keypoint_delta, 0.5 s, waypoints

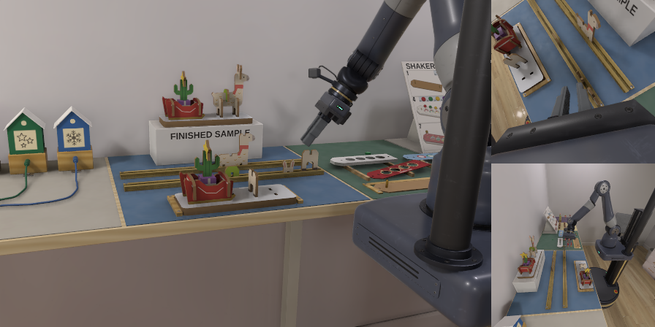R 158 270 1144, -56 83 -3, -4 0 100, 17. Base. Camera 371, 1 28 96, 100 -3 0

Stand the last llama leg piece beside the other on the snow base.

R529511561525504466504504462 B500500500
